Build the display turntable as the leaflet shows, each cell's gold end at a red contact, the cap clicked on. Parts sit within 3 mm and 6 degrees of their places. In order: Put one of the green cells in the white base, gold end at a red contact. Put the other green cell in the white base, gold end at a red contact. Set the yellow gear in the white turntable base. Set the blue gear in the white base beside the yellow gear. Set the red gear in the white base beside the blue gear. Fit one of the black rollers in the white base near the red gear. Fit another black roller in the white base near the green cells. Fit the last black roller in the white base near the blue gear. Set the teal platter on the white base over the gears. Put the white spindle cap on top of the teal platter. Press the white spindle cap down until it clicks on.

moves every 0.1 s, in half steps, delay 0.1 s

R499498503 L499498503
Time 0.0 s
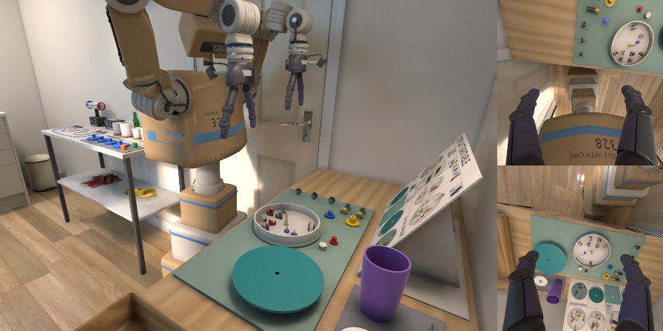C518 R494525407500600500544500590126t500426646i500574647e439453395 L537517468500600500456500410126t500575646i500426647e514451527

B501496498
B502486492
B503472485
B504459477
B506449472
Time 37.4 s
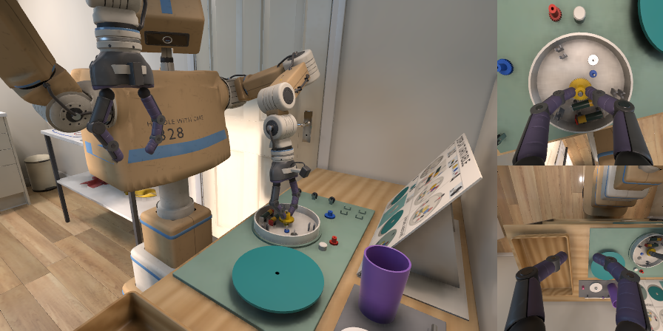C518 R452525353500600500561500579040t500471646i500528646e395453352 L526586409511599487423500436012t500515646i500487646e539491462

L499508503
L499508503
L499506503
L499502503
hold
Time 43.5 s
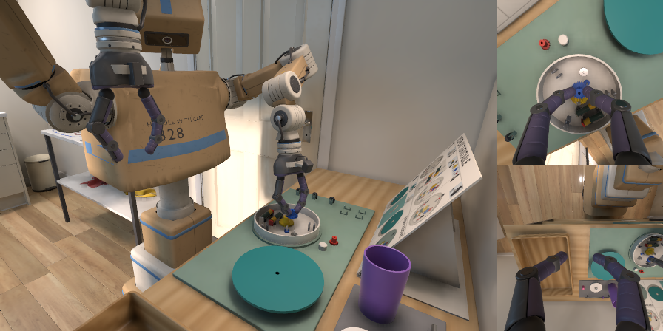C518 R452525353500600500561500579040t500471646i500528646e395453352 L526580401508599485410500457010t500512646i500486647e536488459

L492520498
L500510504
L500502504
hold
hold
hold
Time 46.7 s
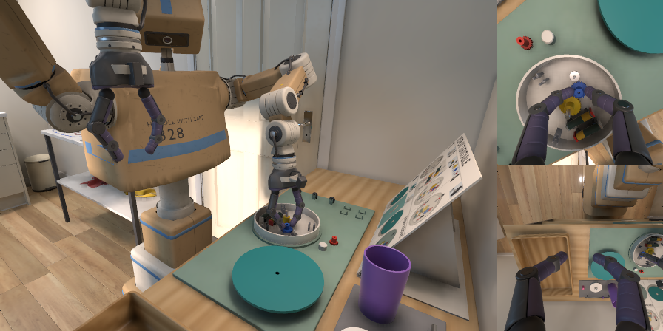C518 R452525353500600500561500579040t500471646i500528646e395453352 L525587400507598484409500458023t500519646i500480647e536493457

L511476499499496498500t500503500
L530478492496484498500
L554482485493472495500
L570488481489460493500
L579494478488450491500
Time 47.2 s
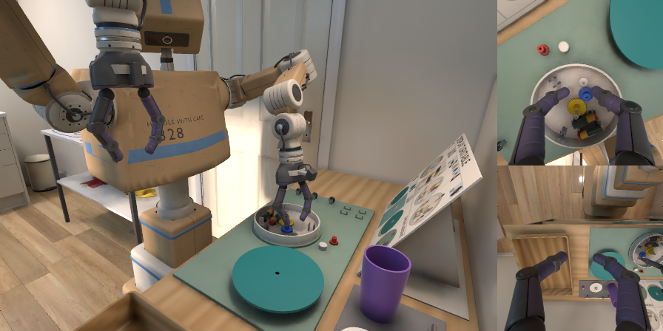C518 R452525354500600500561500579040t500471646i500528646e395453352 L536582396514597482419500441033t500525646i500475647e536492458

L576498480490452490500
L570502481491458489500
L556506484493472492500
L538510490495484496500
L521510497
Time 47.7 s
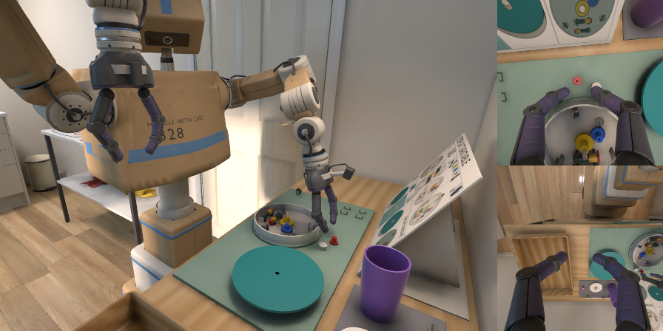C518 R452525353500600500561500579040t500471646i500528646e395453352 L552583391525595482441500419033t500525646i500475647e534497454

L507510500
L499506503
L498502504499500498500
hold
hold
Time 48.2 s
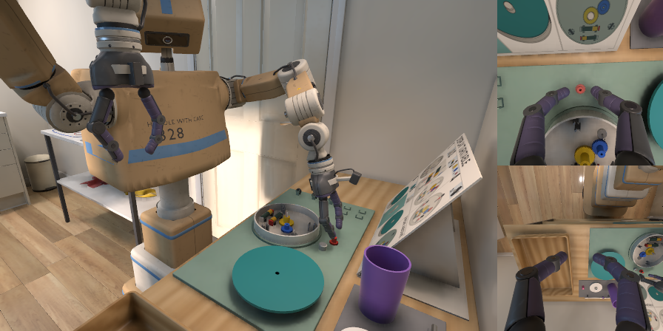C518 R452525354500600500561500579040t500471646i500528646e395453352 L553586391527595481443500418033t500525646i500475647e534498454

L499496503
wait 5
L499506503t500495500i500506500
L499514503
L498520504t500495500i500506500
L498520504t500495500i500506500
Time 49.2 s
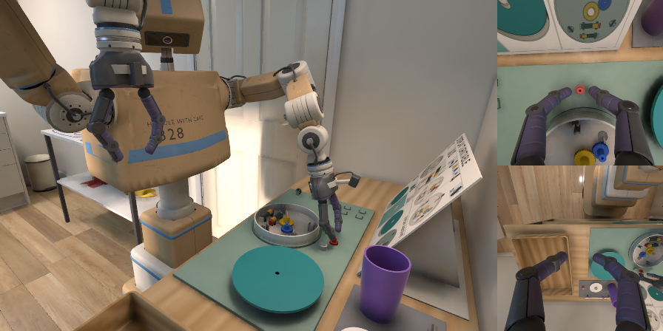C518 R452525353500600500561500579040t500471646i500528646e395453352 L553588391527595481443500418023t500520646i500481647e534500454

L499516503t500495500i500506500
L499508503t500495500i500506500
Lt500495500i500506500
Lt500495500i500506500
L500498504t500495500i500506500
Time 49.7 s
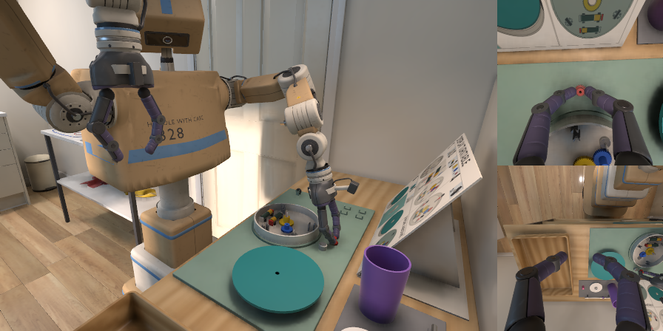C518 R452525354500600500561500579040t500471646i500528646e395453352 L553591391527595481443500418009t500513647i500488648e534502453

Lt500498499i500504498
Lt500495497i500509495
Lt500492496i500513493
Lt500491496i500513494
hold
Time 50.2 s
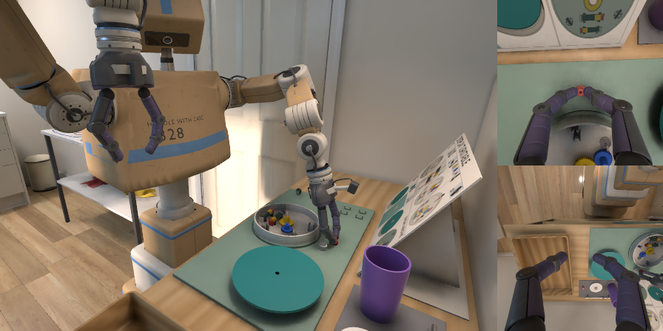C518 R452525353500600500561500579040t500471646i500528646e395453352 L553591391527595481443500418006t500513646i500490646e534502453

L499496503
L499490503
L499478503
L496462505500504500500
L487448505500508500500
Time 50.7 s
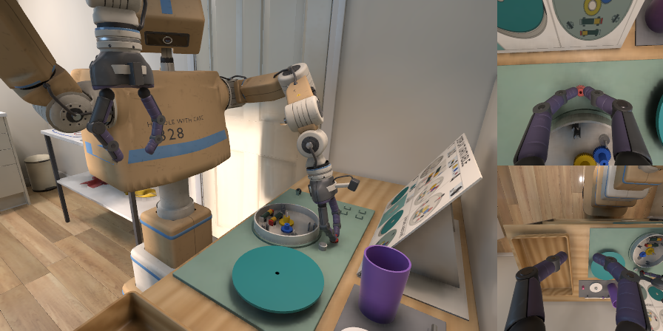C518 R452525353500600500561500579040t500471646i500528646e395453352 L553587391527594481442500419006t500513646i500490646e535499454

L459452512500518500500
L428460518500526500500e503458517
L413478522500528500500e499468510
L417492520501524502500
L432504518501516502500
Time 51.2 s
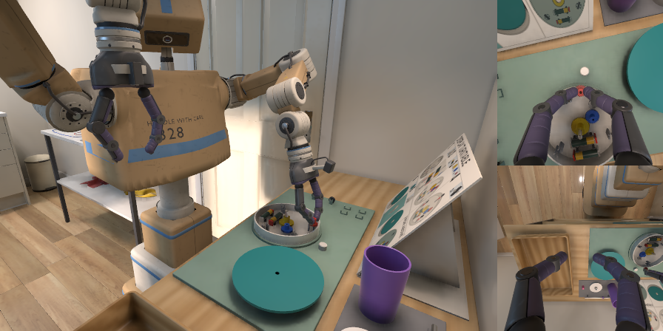C518 R452525354500600500561500579040t500471646i500528646e395453352 L536580394523594476427500432006t500513646i500490646e535490458

L448510514501510502500
L470514508501506502500
L490514503
L498508504
hold
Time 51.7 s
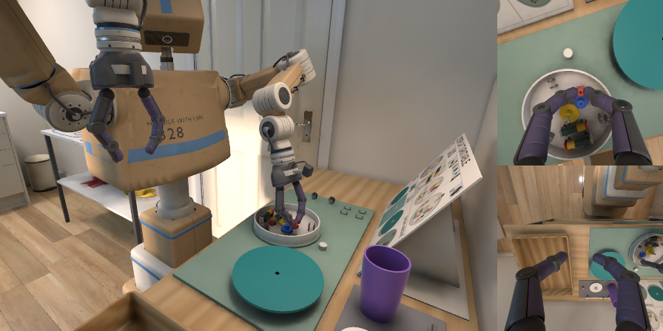C518 R452525353500600500561500579040t500471646i500528646e395453352 L529583396521595475423500436006t500513646i500490646e534491456

hold
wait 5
L500500504
L500502504
L499504503
L501504502
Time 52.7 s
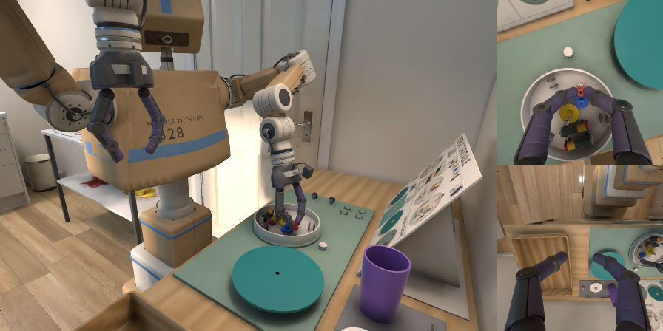C518 R452525354500600500561500579040t500471646i500528646e395453352 L529584396521595475423500436006t500513646i500490646e535492456

L499506503
L499508503
L499508503
L499506503
L499506503
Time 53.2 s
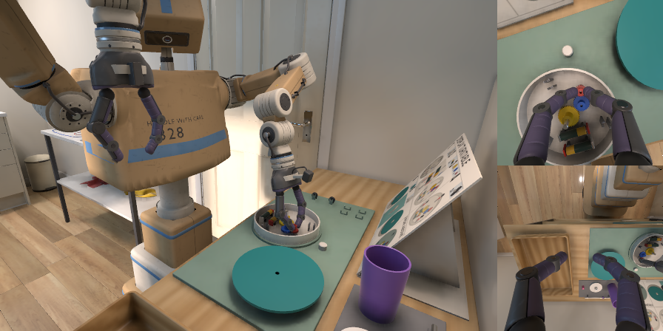C518 R452525353500600500561500579040t500471646i500528646e395453352 L529586396521595475423500436006t500513646i500490646e535494456

L499506503
L499508503
L499506503
hold
hold
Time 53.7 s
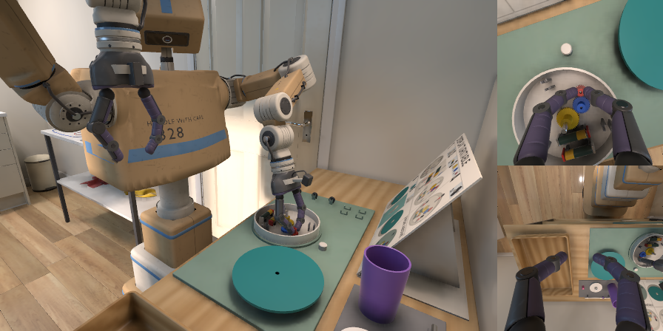C518 R452525354500600500561500579040t500471646i500528646e395453352 L529588396521595475423500436006t500513646i500490646e535495456

Lt500493498i500509497
L499496503t500498499i500503499
L499494503t500501500i500499500
L500494504t500503500i500497500
L499490503t500505500i500495500
L500486504499498498500t500517500i500482500
L505478509499494498500t500514500i500484500
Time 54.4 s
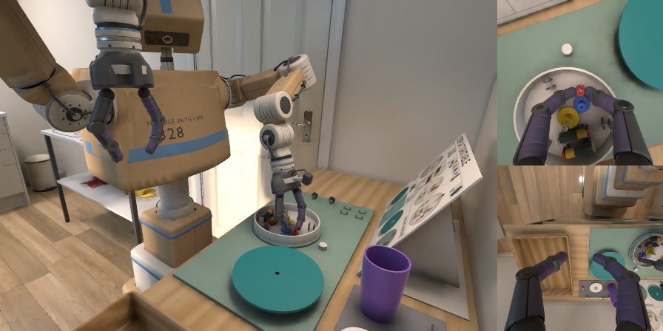C518 R452525354500600500561500579040t500471646i500528646e395453352 L529587396521595475423500436015t500517646i500486647e535494456

L513474518500488500500t500510500i500488500
L526476538500472500500
L542482557500454500500
L548492564500440500500
L548496564500430500500e511496515
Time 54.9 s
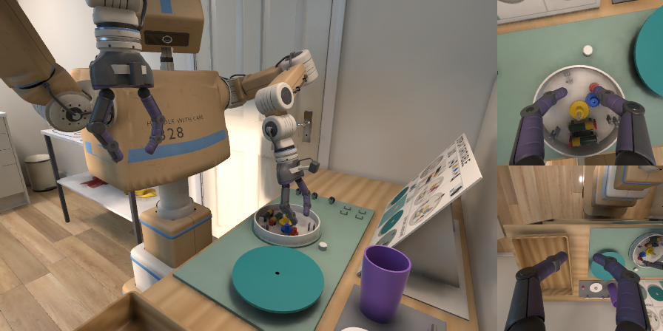C518 R452525354500600500561500579040t500471646i500528646e395453352 L536582405527594481443500418041t500529646i500471647e538491461

L544496560500428500500e499486505
L543496559500428500500e492478502
L543498556502428499500e494486501
L542498554502428499500e496492500
L542498554500428500500e499494503
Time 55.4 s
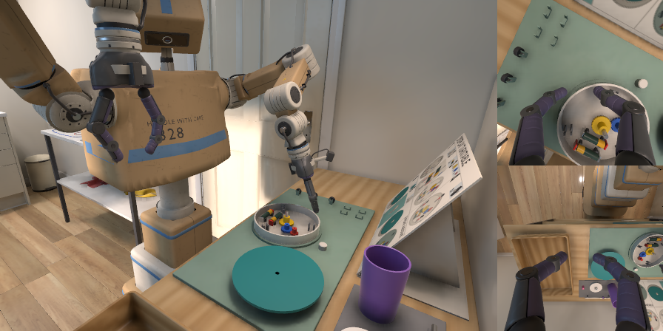C518 R452525354500600500561500579040t500471646i500528646e395453352 L549582421533594502505500400041t500529646i500471647e538487463

L542496554500428500500
L545498559500428500500
L547500563500430500500e513504515
L550500563500436500500
L547500558500446500500
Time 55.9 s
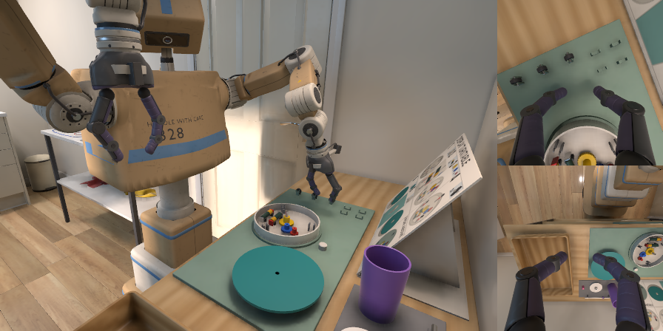C518 R452525354500600500561500579040t500471646i500528646e395453352 L561582436525595521565500424041t500529646i500471647e542487468

L539506552502462499500
L529508539502478499500
L513512523500490500500
L503512510
L499506503
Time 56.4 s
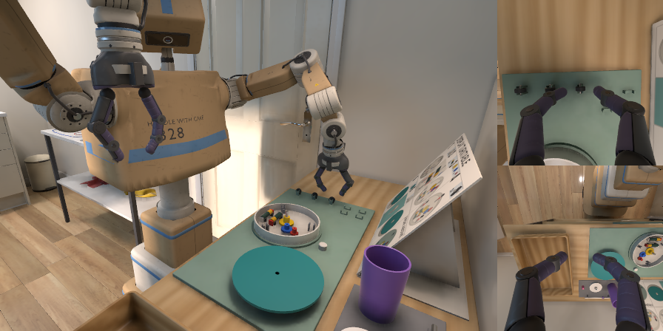C518 R452525354500600500561500579040t500471646i500528646e395453352 L569585446518595527583500444041t500529646i500471647e546491472

hold
hold
hold
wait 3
L498506501t500495500i500506500
L498516501500502500500
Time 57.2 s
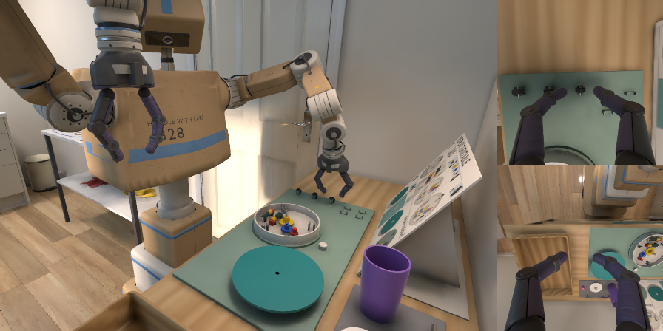C518 R452525354500600500561500579040t500471646i500528646e395453352 L569586446518595527582500443040t500529646i500472647e546491472

L498524501t500495500
L498524501t500495500i500506500
L497518502t500495500i500506500
L498510504t500495500
L499502503t500495500i500506500
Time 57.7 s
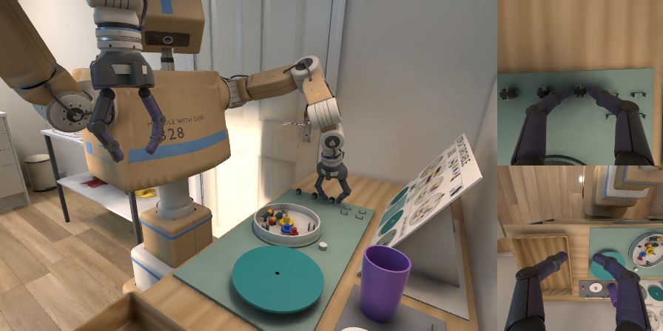C518 R452525354500600500561500579040t500471646i500528646e395453352 L569592446519594527582500442022t500520646i500481647e546495470

Lt500495500i500506500
Lt500495500i500506500
Lt500498499i500504498
Lt500493497i500512495
Lt500488494i500520490
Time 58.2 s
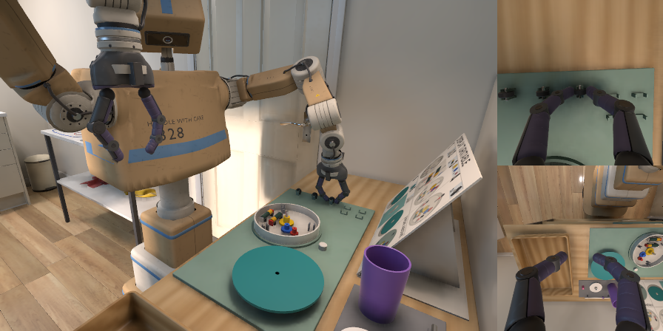C518 R452525354500600500561500579040t500471646i500528646e395453352 L569592446519594527582500442016t500517646i500484647e546495470

Lt500486494i500521490
Li500521491
L498496501
L498488501
L497476499500504500500
L490458490500516500500
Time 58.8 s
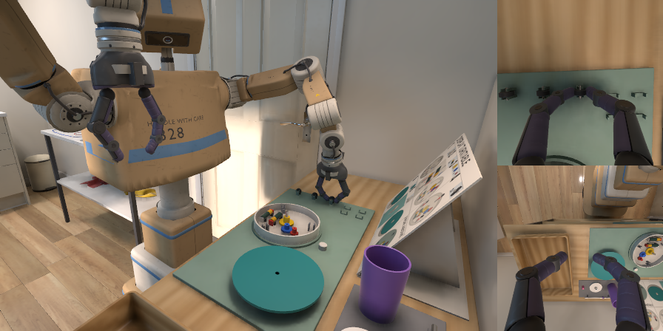C518 R452525354500600500561500579040t500471646i500528646e395453352 L569590445519594527582500442014t500516645i500485646e546494471

L479446475500530500500
L465456451500552500500
L450474429500570500500e465468467
L447488424500578500500
L449494428500580500500
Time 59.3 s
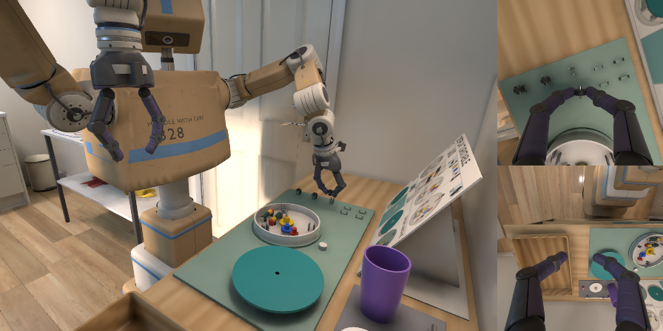C518 R452525354500600500561500579040t500471646i500528646e395453352 L559581431530594514543500410014t500516645i500485646e539485466

L453498430498578501500
L453498430498578501500
L451498427498576501500
L450500425500570500500
L455502434500556500500
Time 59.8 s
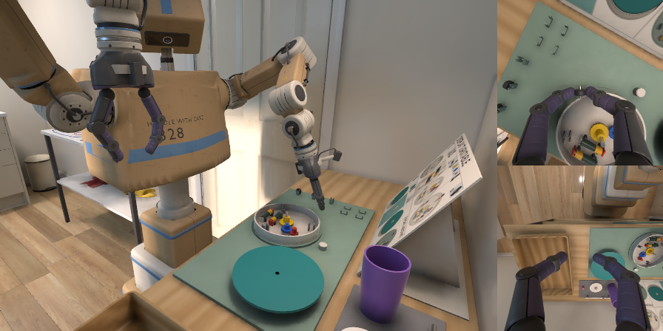C518 R452525354500600500561500579040t500471646i500528646e395453352 L548581412532595494480500402014t500516645i500485646e532483459

L465506446498538501500
L480512470498518501500
L491514489
L498510501
L499502503497500499500
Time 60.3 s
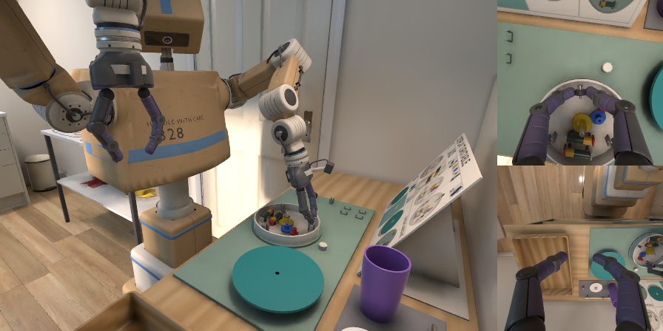C518 R452525353500600500561500579040t500471646i500528646e395453352 L541584402529595487458501409014t500516645i500485646e530486455

hold
hold
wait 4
L500498504
L500500504
L500502504
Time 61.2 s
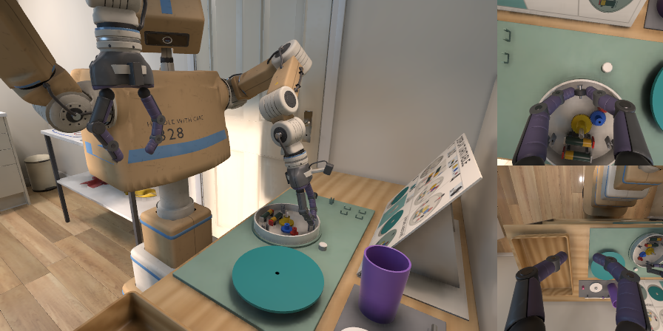C518 R452525353500600500561500579040t500471646i500528646e395453352 L541585402530594486457500409014t500516645i500485646e530486455

L500504504
L499504503
L499504503
L499504503
L499506503
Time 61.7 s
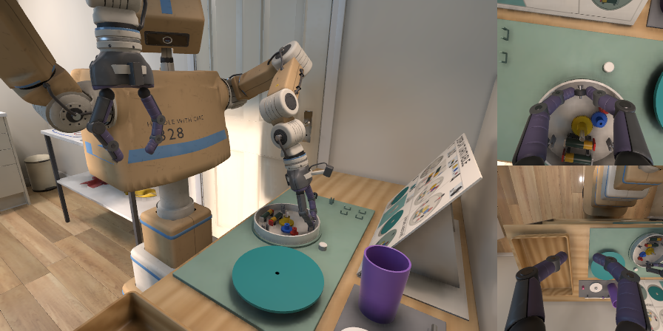C518 R452525353500600500561500579040t500471646i500528646e395453352 L542586402530594486458500409014t500516645i500485646e530487455

L499508503
L499508503
L499508503
L499508503e506516499
Le507514500
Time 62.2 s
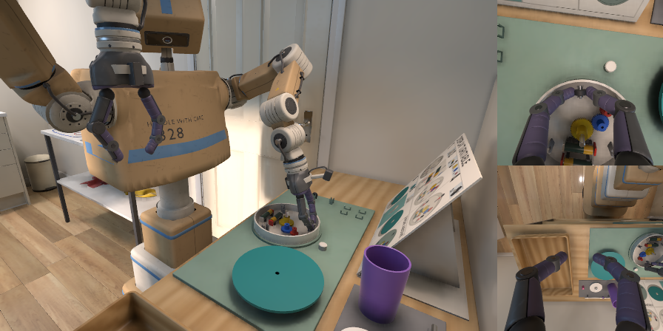C518 R452525353500600500561500579040t500471646i500528646e395453352 L542589402530594486457500410014t500516645i500485646e531489454

L500502504
hold
L499498503
hold
Lt500493497i500510496
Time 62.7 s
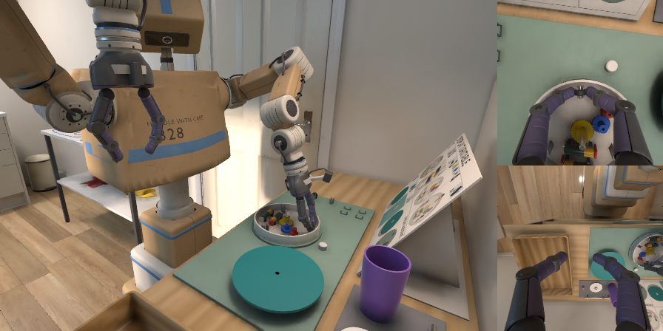C518 R452525354500600500561500579040t500471646i500528646e395453352 L542589402530594486457500409015t500517646i500485646e531490454

L499496503t500501500i500501500
Lt500502500i500498500
L499494503t500504500i500496500
L499492503t500510500i500489500
L499488503t500512500i500487500
L500478504501498502500t500508500i500490500
L501464509501492502500i500495500
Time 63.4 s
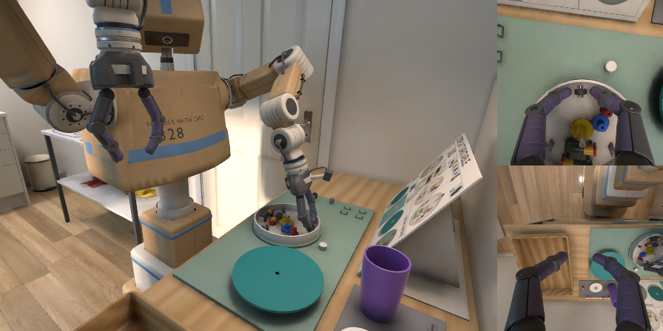C518 R452525353500600500561500579040t500471646i500528646e395453352 L542588402530594486458500409037t500528646i500474647e531489455

L507458528501478502500
L516464560500458504500
L523476584502442508500
L527486591502432508500
L527492591501426509500
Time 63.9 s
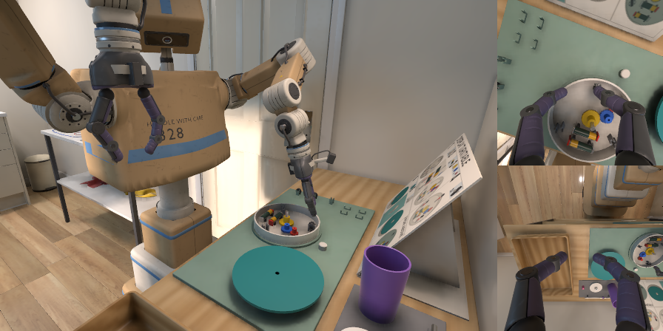C518 R452525354500600500561500579040t500471646i500528646e395453352 L545580415528596497490500400041t500529646i500472647e537484463

L525496587501424509500
L524498586501424509500
L523500588498426508500
L525500592497428506500
L526502593497434506500
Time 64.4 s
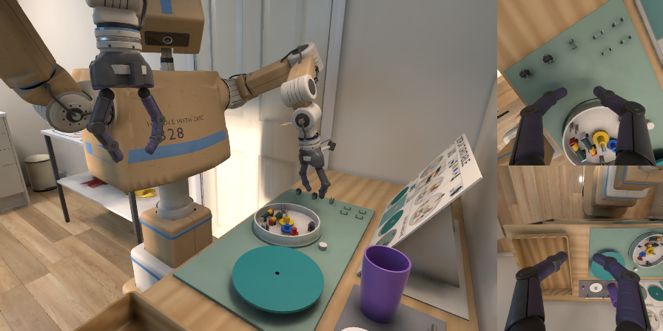C518 R452525353500600500561500579040t500471646i500528646e395453352 L552580438518598511555499417041t500529646i500472647e547486479

L523510584498444504500e528510569
L518520563499462503500e519512549
L510522538498480501500
L503520517500492500500
L500514504
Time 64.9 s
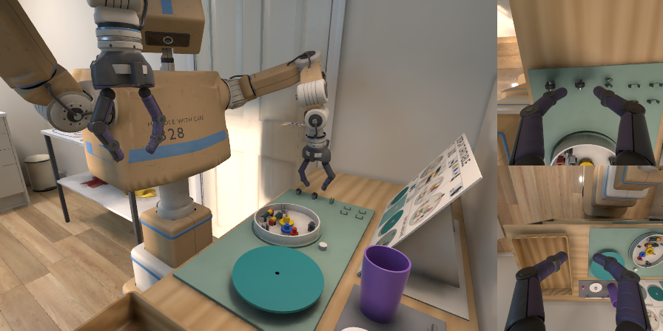C518 R452525354500600500561500579040t500471646i500528646e395453352 L557584455510599514582500443041t500529646i500472647e552489491

hold
L497498499
hold
hold
hold
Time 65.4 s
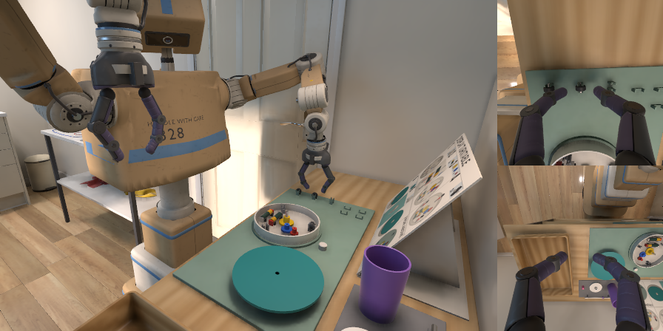C518 R452525354500600500561500579040t500471646i500528646e395453352 L557586455510598514582500443041t500529646i500472647e552490491

hold
hold
hold
L498498501
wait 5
L498506501t500496500i500505500
L497516499
L498522501t500496500i500505500
L498522501t500496500i500505500
L498518501t500496500i500505500
